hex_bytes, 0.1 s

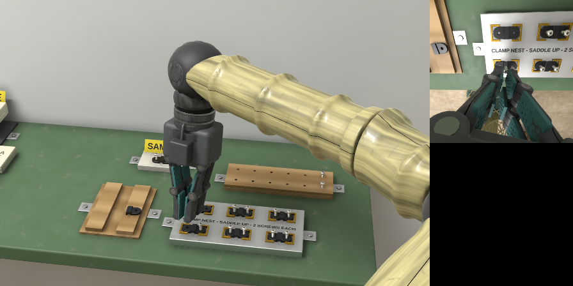R -40 661 846, -6 99 -15, 90 -1 -44, 7. Camera 1533, 0 54 84, 100 0 0

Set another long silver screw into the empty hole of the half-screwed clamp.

7CE7E483A7E77F87B9F20
